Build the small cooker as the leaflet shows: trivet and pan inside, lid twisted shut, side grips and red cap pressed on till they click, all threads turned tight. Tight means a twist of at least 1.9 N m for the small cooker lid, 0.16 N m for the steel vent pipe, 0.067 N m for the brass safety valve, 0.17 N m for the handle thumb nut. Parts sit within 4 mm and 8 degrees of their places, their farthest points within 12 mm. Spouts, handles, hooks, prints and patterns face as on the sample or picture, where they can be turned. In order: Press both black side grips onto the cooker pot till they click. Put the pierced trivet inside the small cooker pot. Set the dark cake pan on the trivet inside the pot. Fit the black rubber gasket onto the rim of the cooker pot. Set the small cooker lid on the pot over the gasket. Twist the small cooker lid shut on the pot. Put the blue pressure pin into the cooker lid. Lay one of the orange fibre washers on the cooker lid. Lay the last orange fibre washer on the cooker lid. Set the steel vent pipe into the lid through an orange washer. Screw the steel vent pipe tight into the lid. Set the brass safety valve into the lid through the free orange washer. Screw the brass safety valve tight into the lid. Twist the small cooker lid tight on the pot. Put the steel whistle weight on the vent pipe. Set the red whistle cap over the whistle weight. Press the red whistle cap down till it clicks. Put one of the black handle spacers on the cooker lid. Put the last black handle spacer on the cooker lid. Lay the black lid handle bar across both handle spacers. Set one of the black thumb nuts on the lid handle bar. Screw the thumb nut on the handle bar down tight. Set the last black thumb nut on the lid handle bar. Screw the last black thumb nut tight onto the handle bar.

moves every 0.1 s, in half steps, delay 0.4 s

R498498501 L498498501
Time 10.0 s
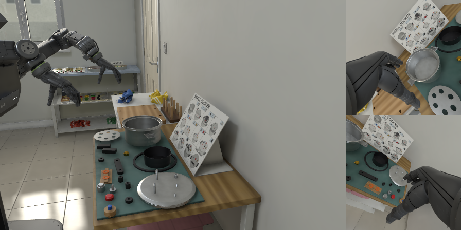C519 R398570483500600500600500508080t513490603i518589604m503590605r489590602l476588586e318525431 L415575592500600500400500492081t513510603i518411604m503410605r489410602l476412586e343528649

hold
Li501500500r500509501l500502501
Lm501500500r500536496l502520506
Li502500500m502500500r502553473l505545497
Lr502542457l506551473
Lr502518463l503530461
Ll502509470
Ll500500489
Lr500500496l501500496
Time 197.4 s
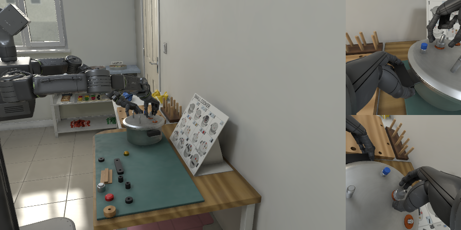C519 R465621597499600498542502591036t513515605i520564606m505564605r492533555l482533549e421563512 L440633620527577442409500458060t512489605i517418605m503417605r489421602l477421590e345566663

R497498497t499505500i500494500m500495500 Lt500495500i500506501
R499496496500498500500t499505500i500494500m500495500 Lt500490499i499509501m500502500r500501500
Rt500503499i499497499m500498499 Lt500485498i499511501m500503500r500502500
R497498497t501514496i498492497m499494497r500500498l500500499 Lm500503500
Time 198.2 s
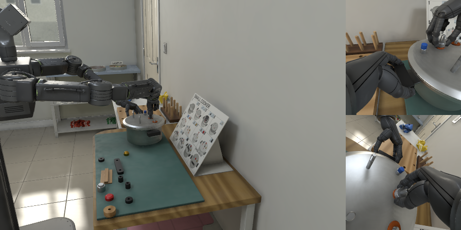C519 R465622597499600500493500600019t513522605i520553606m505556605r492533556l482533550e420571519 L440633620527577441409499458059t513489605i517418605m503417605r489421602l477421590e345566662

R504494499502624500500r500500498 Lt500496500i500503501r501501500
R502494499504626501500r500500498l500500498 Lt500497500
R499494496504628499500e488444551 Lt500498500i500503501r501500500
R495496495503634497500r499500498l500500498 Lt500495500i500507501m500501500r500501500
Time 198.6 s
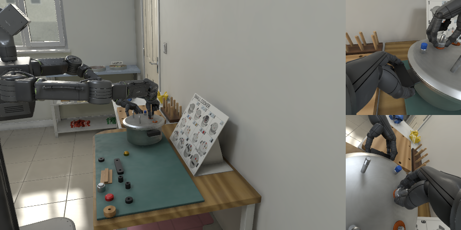C519 R465622597500600498534502594016t514524604i521552605m505555605r492533552l483533547e421563512 L440633620527577442409499458061t512490604i517417605m503416605r489421602l477421590e345566662

R493496496501638496500t501522492i497488496m499489496r500500498 Lt500490499i500509501m500502500
R495496497501642496500t500508498i499495499m500496499r500501500l501500500 Lt500485498i499511501m500503500r500502500
R497498497500638498500t500499500i500500499m500500499r500500501l500500501 Lt500486498i499509501
R497498497500602498500t500499500i500501500m500501500 Lt500489499i499506501
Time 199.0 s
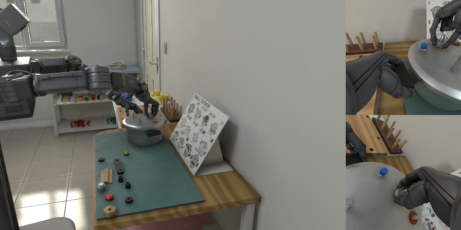C519 R465622597498600499588502547016t514524604i521552605m506554605r492533550l482533545e420553518 L440633620527577442409499458061t513490605i518417605m503416605r490421602l477421590e345566663

R495496497500550500500t500501500i500499500m500499500 Lt500492499i500505501m500501500
R495492497500478500500t501501500i499500500m500499500e506490485 Lt500495500i500504501m500500501
R493490496500418500500t501498499i500502499m500502499e524476432 Lt500496500i500504501
R497488497500380500500t500492499i500511499m500509499r500500502l500500501e530476404 Lt499496500i500503501r500501500
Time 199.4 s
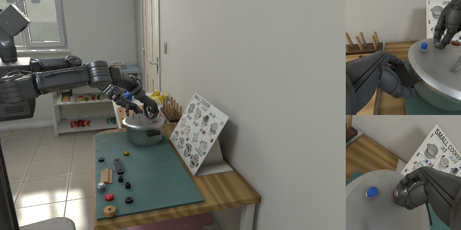C519 R465622597500600501596500473020t513522605i522553605m506556605r492533550l482533545e415556534 L440633620527577441409499458059t513489604i517418605m503417605r489421602l477421590e345566663

R500488498500364500500t499490500i500515499m500513499e527488400 Li500505501
R504492499502360500500t499493500i498510500m500508500l500500501 Lt500491499i499508501m500501499
R504494499502362500500t499500500i498500500m500499500r500500502l500500501 Lt500486498i499511501m500503499r501502500
R498500500502364500500t500502500l500500501 Lt501482497i499513501m500504500
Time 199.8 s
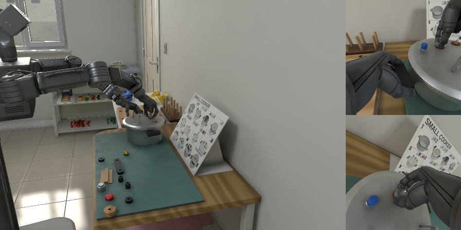C519 R465621597500600500600500493023t514521604i522555605m506558605r492533550l482533546e418553527 L440633620527577441409499458061t513490605i518417605m503416606r489421602l477421590e345566662

R492504498504368499500i500499500m500500501r500501503l500500503 Lt500486498i500509501m500503500
R492508498504370499500t500505500i500496500m500497500 Lt500490499i500507501m500501500
R499508496504374499500i500495500m500495500 Lt500493499i500505501
R501506496506400501500t500504500 Lt500495500i500504501m500500501r501501500
